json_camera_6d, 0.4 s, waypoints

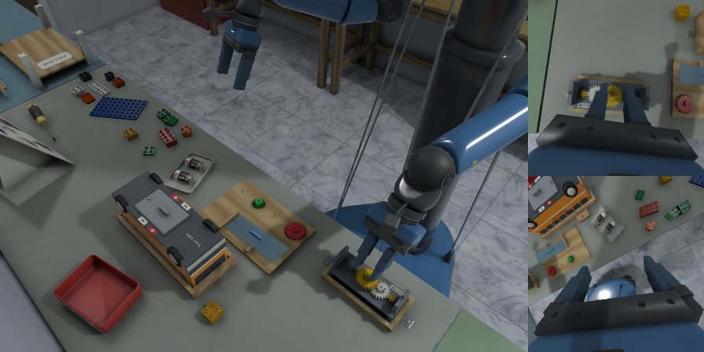R -82 -247 987, -29 83 47, -45 -55 70, 94. L 200 175 764, -38 84 38, -65 -53 54, 30. Base. Camera 1568, -4 -68 -73
{"right": {"position": [-0.082, -0.247, 0.987], "rotation": [-0.845, 0.012, -0.535, -0.451, -0.554, 0.700], "gripper": 0.094}, "left": {"position": [0.200, 0.175, 0.764], "rotation": [-0.656, 0.047, -0.753, -0.653, -0.535, 0.536], "gripper": 0.030}, "base": [0.000, 0.000, 0.000]}

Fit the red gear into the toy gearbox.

{"right": {"position": [-0.082, -0.247, 0.987], "rotation": [-0.845, 0.011, -0.535, -0.451, -0.554, 0.700], "gripper": 0.094}, "left": {"position": [0.144, 0.113, 0.776], "rotation": [-0.729, 0.020, -0.684, -0.563, -0.588, 0.582], "gripper": 0.033}, "base": [0.000, 0.000, 0.000]}
